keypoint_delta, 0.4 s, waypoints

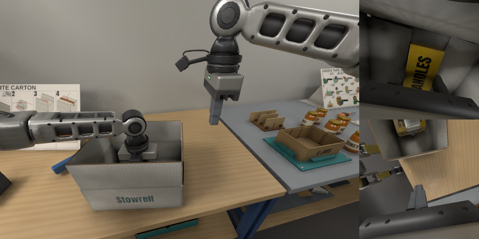R 89 169 291, 0 100 0, -4 0 100, 0. L -127 396 294, 0 100 -6, 100 0 4, 55. Base. Camera 423, 0 50 86, 100 0 0

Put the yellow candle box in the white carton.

R500500500500500496500500505 L500501501527501499473501497 B500500500
